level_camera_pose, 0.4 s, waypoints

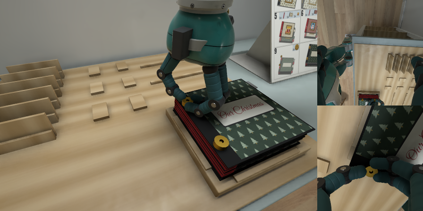R 51 179 202, 0 100 0, 74 0 -67, 6, tips 0 -14 129, 12 8 130, -12 11 131. L -385 -110 -44, -1 100 1, -38 -1 93, 126, tips 0 75 145, 12 -74 147, -12 -74 147. Base. Head -22 42. Camera 245, 0 67 74, 100 0 0
R513545301500600500574500433006t500500500i500500500m500500500 L404473239499600501462499593126t500500500i500500500m500500500 B500500500 E500500

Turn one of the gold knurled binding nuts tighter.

R512545300500600500600500491000t500508495i500496497m500492496
